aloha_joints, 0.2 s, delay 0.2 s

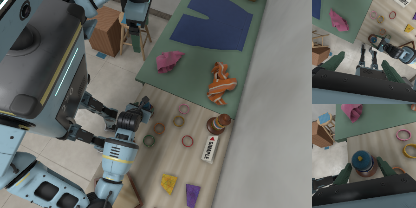R joints 69 27 -82 119 -132 58 12, 351 57 886, 14 62 -77, 98 -22 0, 75. L joints 127 36 -64 114 -58 115 -91, 331 157 1258, 0 0 -100, 0 -100 0, 110. Torso joints 475. Base. Camera 434 -230 1641, -4 39 -92, 98 18 4
[2.208, 0.635, -1.123, 1.996, -1.007, 2.008, -1.586, 1.00, 1.208, 0.476, -1.435, 2.078, -2.301, 1.009, 0.206, 0.68, 0.475, 0.000, 0.000, 0.000]

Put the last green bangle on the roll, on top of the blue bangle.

[2.205, 0.636, -1.123, 1.997, -1.009, 2.007, -1.589, 1.00, 1.221, 0.747, -1.421, 2.162, -2.137, 0.889, 0.034, 0.68, 0.475, 0.000, 0.000, 0.000]
